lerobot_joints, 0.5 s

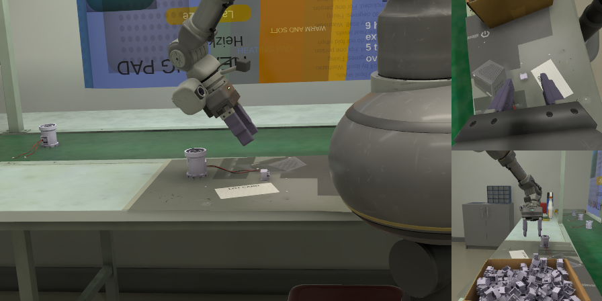R joints -2 78 -2 56 -22 71 -30, 583 -75 109, -36 -40 -84, -70 72 -4, 56. Torso joints 231. Camera -707 891 476, 79 -56 -24, -58 -81 -6
{"j1.pos": -2.4, "j2.pos": 78.2, "j3.pos": -2.3, "j4.pos": 55.6, "j5.pos": -22.1, "j6.pos": 71.0, "j7.pos": -30.1, "grip.pos": 60, "t1.pos": 230.9}

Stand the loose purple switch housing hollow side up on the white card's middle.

{"j1.pos": -2.2, "j2.pos": 93.0, "j3.pos": -2.3, "j4.pos": 33.9, "j5.pos": -23.7, "j6.pos": 80.0, "j7.pos": -37.4, "grip.pos": 60, "t1.pos": 230.9}
